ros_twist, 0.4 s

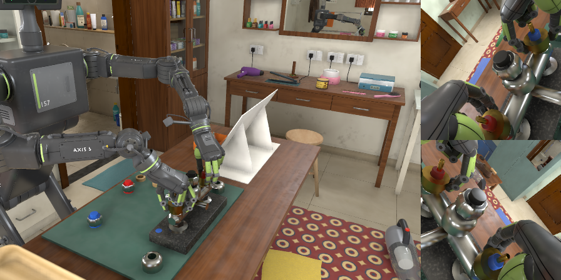R 645 -99 117, 1 1 -100, 88 47 2, 35, tips 11 23 124, 24 73 126, 7 74 126, -10 42 57, -22 42 51. L 643 73 123, -1 0 -100, -84 53 1, 36, tips 15 -21 124, 24 -73 125, 7 -72 125, -10 -42 56, -22 -41 51. Base. Camera 1076 -746 652, -42 82 -40, 88 46 3

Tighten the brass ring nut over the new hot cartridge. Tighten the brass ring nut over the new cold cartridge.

right_twist: {linear: {x: 0.001, y: -0.001, z: 0.001}, angular: {x: 0.01, y: 0.00, z: -0.19}}
right_gripper: {position: 0.015}
right_thumb: {thumb_x: 0.007, thumb_y: 0.000, thumb_z: -0.002}
right_index: {index_x: 0.000, index_y: 0.000, index_z: 0.000}
right_middle: {middle_x: 0.000, middle_y: 0.000, middle_z: 0.000}
right_ring: {ring_x: 0.000, ring_y: 0.000, ring_z: 0.000}
right_little: {little_x: 0.000, little_y: 0.000, little_z: 0.000}
left_twist: {linear: {x: 0.000, y: 0.000, z: 0.000}, angular: {x: 0.00, y: 0.00, z: 0.00}}
left_gripper: {position: 0.021}
left_thumb: {thumb_x: 0.000, thumb_y: 0.000, thumb_z: 0.000}
left_index: {index_x: 0.000, index_y: 0.000, index_z: 0.000}
left_middle: {middle_x: 0.000, middle_y: 0.000, middle_z: 0.000}
left_ring: {ring_x: 0.000, ring_y: 0.000, ring_z: 0.000}
left_little: {little_x: 0.000, little_y: 0.000, little_z: 0.000}
cmd_vel: {linear: {x: 0.000, y: 0.000}, angular: {z: 0.000}}
